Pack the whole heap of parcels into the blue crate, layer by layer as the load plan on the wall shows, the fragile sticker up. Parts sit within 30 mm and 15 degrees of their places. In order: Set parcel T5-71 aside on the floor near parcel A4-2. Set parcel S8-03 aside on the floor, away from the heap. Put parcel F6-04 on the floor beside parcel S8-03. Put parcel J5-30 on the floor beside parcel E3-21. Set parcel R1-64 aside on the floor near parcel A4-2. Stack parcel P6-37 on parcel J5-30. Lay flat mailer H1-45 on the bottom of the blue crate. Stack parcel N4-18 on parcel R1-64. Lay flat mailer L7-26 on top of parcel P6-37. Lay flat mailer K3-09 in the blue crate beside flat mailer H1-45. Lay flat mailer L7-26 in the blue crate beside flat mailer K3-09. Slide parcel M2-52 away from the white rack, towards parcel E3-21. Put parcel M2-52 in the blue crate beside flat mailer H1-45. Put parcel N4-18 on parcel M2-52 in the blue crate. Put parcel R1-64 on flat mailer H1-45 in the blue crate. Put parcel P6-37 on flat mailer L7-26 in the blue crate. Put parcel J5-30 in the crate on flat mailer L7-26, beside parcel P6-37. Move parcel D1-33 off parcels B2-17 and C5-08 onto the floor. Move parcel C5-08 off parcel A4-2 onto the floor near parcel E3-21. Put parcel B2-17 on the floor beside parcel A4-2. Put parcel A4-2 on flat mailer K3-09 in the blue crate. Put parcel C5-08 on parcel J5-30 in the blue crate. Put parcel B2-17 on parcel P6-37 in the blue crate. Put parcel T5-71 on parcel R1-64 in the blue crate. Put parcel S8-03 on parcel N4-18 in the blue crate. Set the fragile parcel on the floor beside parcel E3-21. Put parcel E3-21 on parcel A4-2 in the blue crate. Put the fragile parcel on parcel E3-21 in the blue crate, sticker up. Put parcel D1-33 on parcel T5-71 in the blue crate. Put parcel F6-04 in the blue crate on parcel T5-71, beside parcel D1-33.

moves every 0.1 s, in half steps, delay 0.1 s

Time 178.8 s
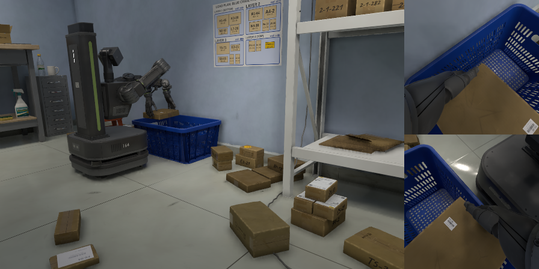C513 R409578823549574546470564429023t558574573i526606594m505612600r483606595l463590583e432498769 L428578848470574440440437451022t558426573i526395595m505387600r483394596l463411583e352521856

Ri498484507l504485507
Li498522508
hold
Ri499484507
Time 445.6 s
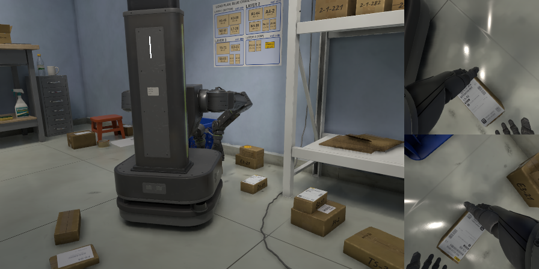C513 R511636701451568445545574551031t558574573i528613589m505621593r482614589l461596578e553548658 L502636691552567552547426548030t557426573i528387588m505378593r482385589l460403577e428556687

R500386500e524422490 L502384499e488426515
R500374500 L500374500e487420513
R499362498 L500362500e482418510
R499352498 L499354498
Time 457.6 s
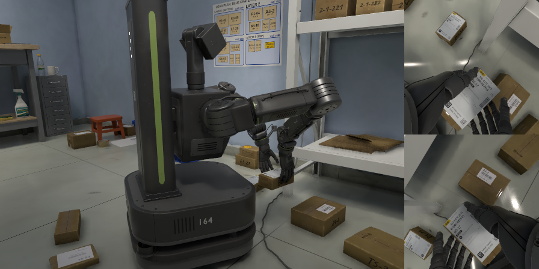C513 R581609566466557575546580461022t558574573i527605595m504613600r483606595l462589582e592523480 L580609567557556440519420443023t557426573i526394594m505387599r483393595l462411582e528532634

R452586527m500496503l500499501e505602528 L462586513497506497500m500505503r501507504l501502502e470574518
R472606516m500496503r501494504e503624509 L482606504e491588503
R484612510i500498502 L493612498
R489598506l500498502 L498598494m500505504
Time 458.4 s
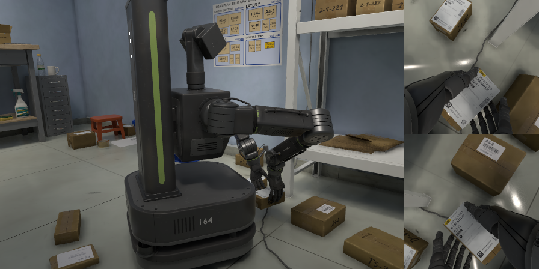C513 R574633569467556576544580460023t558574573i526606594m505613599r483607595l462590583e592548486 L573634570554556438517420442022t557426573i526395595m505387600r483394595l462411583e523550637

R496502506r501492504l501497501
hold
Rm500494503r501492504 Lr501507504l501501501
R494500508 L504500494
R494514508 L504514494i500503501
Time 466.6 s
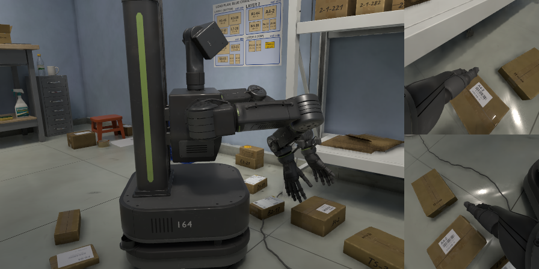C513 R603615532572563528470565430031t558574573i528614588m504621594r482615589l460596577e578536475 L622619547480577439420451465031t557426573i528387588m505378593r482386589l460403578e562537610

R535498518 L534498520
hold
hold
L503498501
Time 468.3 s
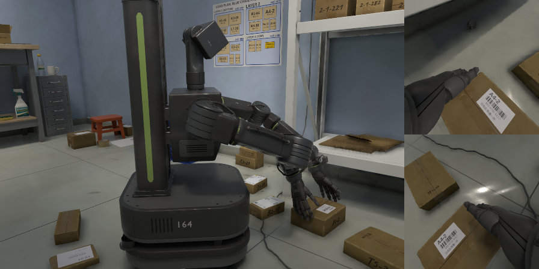C513 R611639536573563527469565431031t558574573i528614588m504621594r482615589l460596577e572567477 L630642551479577440419452466031t557426573i528387588m505378593r482386589l460403578e565556601

R500526500i499498501m500498502r500498502l501498502 L497526499i499502502m500502502r500501501l500499498
R503512503t499500500i499496503m500493506r501496503l501497503 L494512494t498499499i499505504m500505504r500504503l500501501
R508504506i499494504m500492506r501495504l501496503 L486504490t497498499i499505504m500505504r500505504l501504504
R510500509t499501500i499491506m500492506r501493505l501495503 L485500486t496497499i499507505m500508505r501507505l502505505
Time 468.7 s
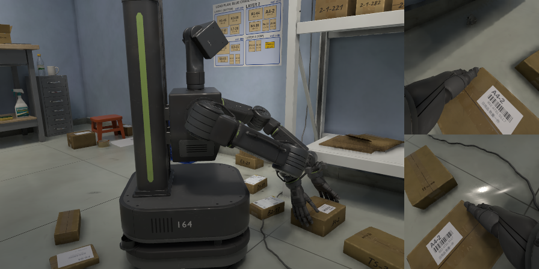C513 R611644536573563527470565431029t558574573i527611590m504619595r482613591l461594579e569573477 L630648551480577440419452466028t557426573i527389590m505381595r482387590l460402576e565560598

R510500509t497502499i499490506m500490506r501491506l502495503 L485498486t496497499i499509506m500510506r501509506l502505504
R509498508t498502499i499491506m500490505l502494504 L488498489i499509505m500510506r501509505l501505503
Rt499500499m500493504 Li499508505m500510505r501508504l501505503
Rt503498501i500499501m501500500r500499500l500498502 Lt498499499i500507504m500508504r501506503
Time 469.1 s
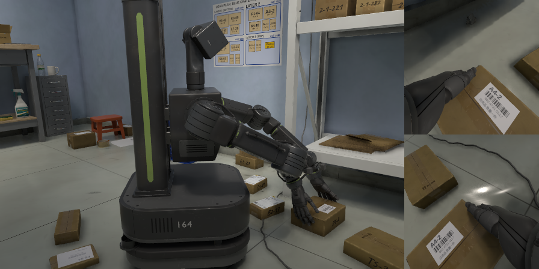C513 R612645537572564527469565430021t555576572i527606593m504613600r483607595l462591581e568573479 L629648550480577440419453466018t552422571i526393593m504389601r483395596l462407580e565559599

Rr500499500 Lt506504502i501502501m501497498r500499499
Rl500497502 Lr500498499l501504503
Ri499496503m500498501r500496502l500495503 Lm501496498
Ri499495504m500497502r500496503l501494504 Ll501506504
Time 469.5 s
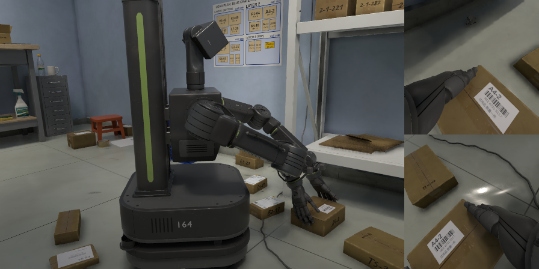C513 R612645537572564527469564430026t558574573i527609592m505615598r483609593l462593580e568573479 L628648550480578440419453466022t556425573i526392593m505388600r483394595l462407580e565558599

R504490505i499494504m500496502r500495503l501493504 L495492491i501504503m500501500l501507505
R504476505r500495504l501492504 L495478491i501505503l502508505
R506452504i499493504m500496503r500494504l501492504 L495454491i501506504r501501501l502508506
R506424506m500496503l501492505e529442492 L495428491i501506504l502509506
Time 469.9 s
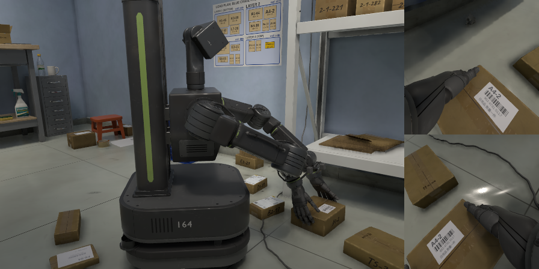C513 R612644537572564527469564430025t558574573i526608593m505614598r483608594l462592581e569573479 L628647550480578440419453466024t558426573i526392593m505387599r482393595l461407580e565558599

R506398506i500492505l501492505e540408495 L496404493i501506504l502510506
R506382506r501494504l501491505e544382498 L495386491i501507504r500501500l502510506
R508372504i500491505m501495503l501491505e539374502 L495376491l502510506
R508368504r501493504e529370499 L492370490l503511506
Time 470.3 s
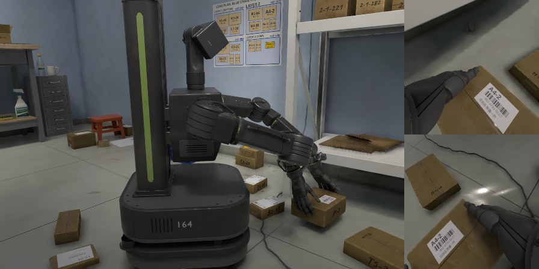C513 R612632537572564527469564430024t558574573i526608593m504614599r482608594l462591581e574562477 L628635550480578440419453466023t558426573i526393594m505388599r483394595l462408581e565549604

R508364504i500491505l502491505e520368504 L492366490i501507503
R506358506i499491505 L492362490i501507504l503511507
R506354506r501494503l502491505e503368501 L492358490i501507504l503512507
R508352506e494370502 L492356490
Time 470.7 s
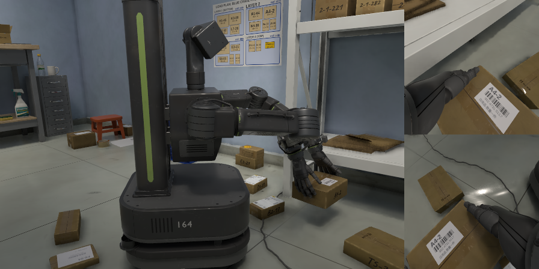C513 R612612537572564527469564430023t558574573i526607593m505613600r483607595l462591582e578542476 L629615550480578441419453466023t558426573i526394593m505388599r483394595l462408581e563536609

R503354503503502497500i499491506r501494503l502490506e486370503 L489358485i501507504
R497362499503506497500i499490506m500496503e478376499 L483364480497504503500l503513507
R479380488503512497500e473386496 L470380466495512504500
R456406475503522495500e469392496 L451406447494522506500
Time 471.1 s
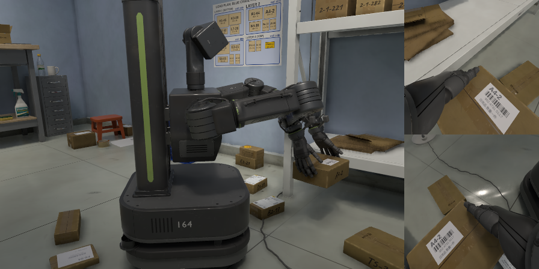C513 R612591536572565526468564430023t558574573i526606594m505613600r483606595l462590582e577522476 L628594550480578441418453466022t558426573i526394594m505388599r483394595l462409582e560526612

R430434460503530495500e461392498 L431430426492534509500i501508504l503514507
R413456447503538495500m500496502l502490505e456396500 L415450410492542513500
R403468438503542495500i499490505e451402499 L405462399492546513500
R399474433503546497500m501496501e453416497 L401468394492548515500
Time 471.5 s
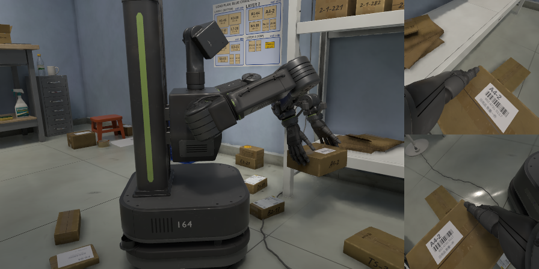C513 R602579531575564517460564434023t558574573i526606594m505612600r483606595l462590583e571505475 L620581542469576443416450479023t558426573i526394594m505388599r483394595l462409582e559521612

R399476431503546497500i499490505r501495503e452424495 L398472391492550515500i501509505l503515507
R398478429503546497500e450426496 L397472389493550517500
R401480430501546496500r501496503e446428497 L398474391495548516500
R405480431501546496500m500498501e444432498 L400474392495546516500l504515507
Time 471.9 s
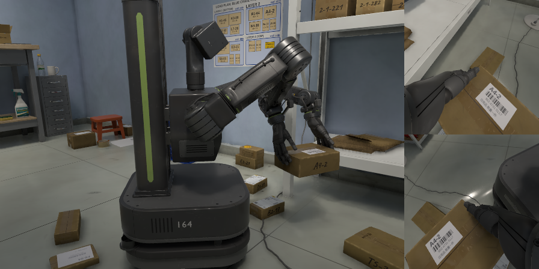C513 R585575520577564500447564445022t558574573i526605594m505611600r483605596l462589583e564493474 L606577527451572451417445502023t558426573i526394593m505388599r483394595l462410582e561520608

R418482439501540496500e449442498 L411478403497540516500i501510506
R439486451501532496500l501492504e461458496 L426482424496532514500
R461490467501522496500m500499501r500497502 L446488446497522511500l503514506
R483494480501514496500 Li500510505
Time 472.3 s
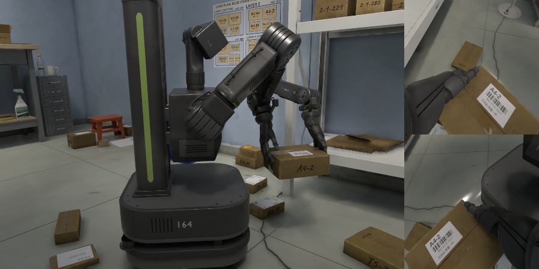C513 R571573510575564485437564457022t558574573i526605594m505611600r483605596l462589583e556483474 L594573513437568463423440521023t558426573i527394594m505387599r483394595l463411583e565519600

Rl502492503
Ri500490505m500499501r501497502
Rl502492504 Ll503512505
hold
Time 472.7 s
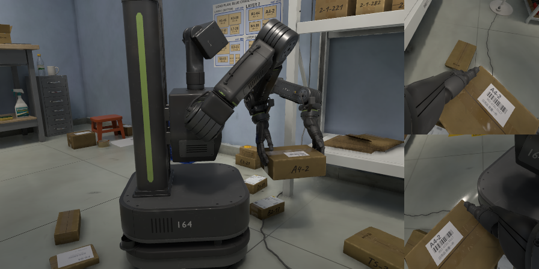C513 R567572507574564481434564460022t558574573i526605594m505612600r483606596l462589582e555482473 L591573510434567466425438525022t558426573i527395594m505387599r483394595l463412583e567520598

Rm500499501r501497501
Li499509505l502511505 B500501500
Rm500499501 B499505502
Ri500490506 Ll502510505 B499510505
B498516508
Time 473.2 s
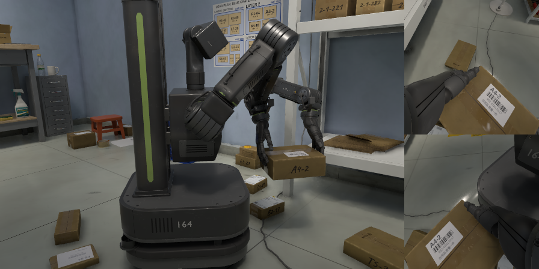C513 R567572508574564481434564461023t558574573i526605594m505612600r483606595l462590582e554482474 L591573511434566466425438525022t558426573i526395594m505387599r483394595l462412583e566520599

Rm500499501l502491505 B497522511
Ll503510505 B496527513
B495532516
Li500510505 B495537518
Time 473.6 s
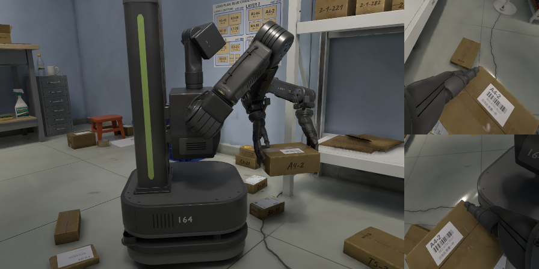C513 R566572519575564483436564459023t558574573i526606594m505613600r483606595l462590582e554482485 L589573522435566464425438523023t558426573i526394594m505387599r483394595l462411583e562520609

B494542521
Ri499489505m500499500l502491505 Ll502510505 B493546523
Ll502509505 B492551525
B491555526
